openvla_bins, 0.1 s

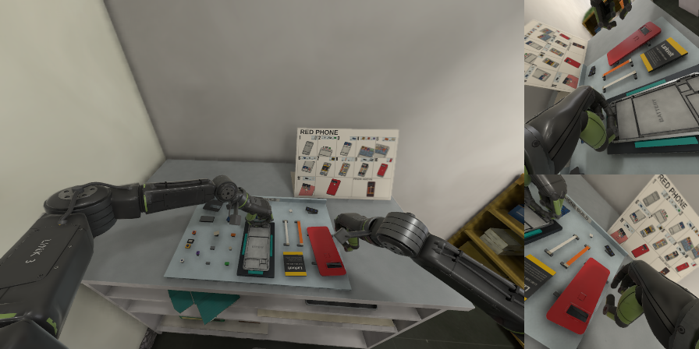R 242 203 536, 0 79 62, -7 -61 79, 5, tips 17 33 106, 18 61 108, 6 44 75, -10 40 66, -21 39 60. L -5 186 640, 1 78 62, -97 15 -18, 0, tips 18 -39 104, 20 -50 105, 7 -44 67, -10 -42 60, -22 -41 54. Base. Camera 558, 0 -79 -61

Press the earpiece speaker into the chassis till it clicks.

128 128 128 128 128 128 13 128 128 128 128 128 128 128 128 128 128 128 128 128 128 128 128 129 128 128 128 128 0 128 128 128 128 128 128 128 128 127 128 128 128 128 128 127 128 128 128
